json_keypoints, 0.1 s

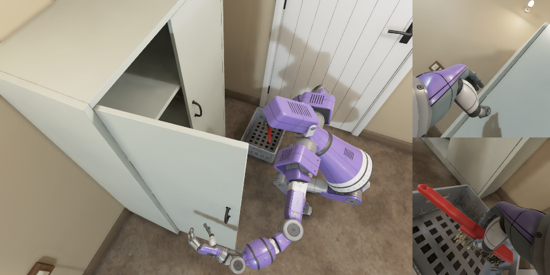R 418 -398 226, 1 -4 -100, 94 33 -1, 30, tips 15 23 124, 21 68 125, 4 68 125, -12 67 122. L 480 674 799, 75 -66 2, -62 -71 -34, 50, tips 15 -14 124, 21 -79 125, 4 -80 125, -12 -80 122. Camera 255 871 1992, 28 -46 -84, -90 -43 -7
{"right": {"points": [416.7, -392.9, 345.8, 394.2, -406.0, 226.0, 441.1, -389.5, 225.7], "thumb": [15.5, 23.3, 124.2], "index": [21.4, 68.1, 124.9], "middle": [4.4, 67.7, 125.4], "ring": [-12.5, 66.6, 121.8]}, "left": {"points": [390.4, 753.6, 796.8, 458.8, 649.4, 787.3, 502.2, 699.3, 811.1], "thumb": [14.7, -14.2, 124.0], "index": [20.8, -79.4, 125.5], "middle": [4.3, -79.6, 125.3], "ring": [-12.2, -79.9, 121.8]}}

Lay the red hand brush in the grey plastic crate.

{"right": {"points": [417.6, -392.9, 332.8, 402.2, -403.6, 213.0, 435.1, -392.1, 212.8], "thumb": [16.3, 63.2, 107.2], "index": [20.1, 47.6, 118.5], "middle": [5.0, 54.5, 120.3], "ring": [-11.6, 59.0, 119.4]}, "left": {"points": [389.5, 753.7, 783.1, 458.0, 649.6, 774.3, 501.0, 699.3, 798.4], "thumb": [14.7, -14.5, 123.9], "index": [20.6, -79.3, 125.5], "ring": [-12.2, -79.7, 121.8]}}
